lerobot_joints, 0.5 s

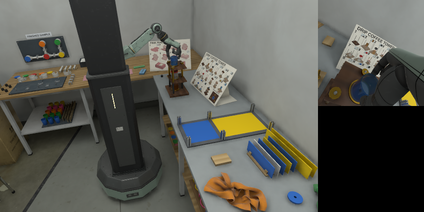R joints 79 3 119 -11 -86 17, 149 -484 303, 1 0 -100, -16 -99 -1, 33, tips 19 19 149, 19 90 150, 8 54 76, -14 52 67. Torso joints 837. Base. Camera -1389 -131 885, 83 -11 -54, -18 -98 -7
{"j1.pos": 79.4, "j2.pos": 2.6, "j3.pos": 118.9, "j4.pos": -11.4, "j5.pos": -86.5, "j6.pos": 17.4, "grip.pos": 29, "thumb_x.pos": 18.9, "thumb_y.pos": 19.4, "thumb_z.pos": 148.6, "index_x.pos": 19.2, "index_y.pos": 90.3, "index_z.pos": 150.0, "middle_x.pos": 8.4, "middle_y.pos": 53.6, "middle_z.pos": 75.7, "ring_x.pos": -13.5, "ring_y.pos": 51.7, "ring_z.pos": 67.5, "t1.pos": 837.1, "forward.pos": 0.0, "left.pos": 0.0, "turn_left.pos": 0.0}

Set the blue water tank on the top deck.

{"j1.pos": 79.2, "j2.pos": 2.5, "j3.pos": 117.9, "j4.pos": -11.6, "j5.pos": -85.5, "j6.pos": 17.6, "grip.pos": 16, "thumb_x.pos": 19.6, "thumb_y.pos": 32.7, "thumb_z.pos": 146.7, "index_x.pos": 21.5, "index_y.pos": 76.6, "index_z.pos": 148.0, "middle_x.pos": 8.4, "middle_y.pos": 53.6, "middle_z.pos": 75.6, "ring_x.pos": -13.5, "ring_y.pos": 51.8, "ring_z.pos": 67.5, "t1.pos": 837.1, "forward.pos": 0.1, "left.pos": 0.0, "turn_left.pos": 0.0}
